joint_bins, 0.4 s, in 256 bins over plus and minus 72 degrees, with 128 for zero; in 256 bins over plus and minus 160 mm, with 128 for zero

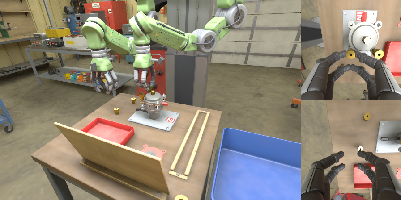R joints 3 -14 48 84 105 165 12, 452 -216 946, 0 0 -100, 0 100 0, 32, tips 18 -24 146, 18 24 147, -18 24 146, -18 -24 146. L joints -40 -19 66 68 118 150 -23, 377 -49 955, 0 0 -100, 100 -1 0, 16, tips 18 15 146, 18 -16 146, -18 -6 142, -18 5 142. Torso joints 780. Base. Camera 975 296 1251, -78 -42 -47, -45 89 -5

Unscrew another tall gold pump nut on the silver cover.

128 128 129 127 128 128 128 65 128 128 128 128 128 128 128 128 128 128 128 128 132 132 126 126 127 129 212 2 128 128 128 128 128 128 128 128 128 128 128 128 127 128 128 128
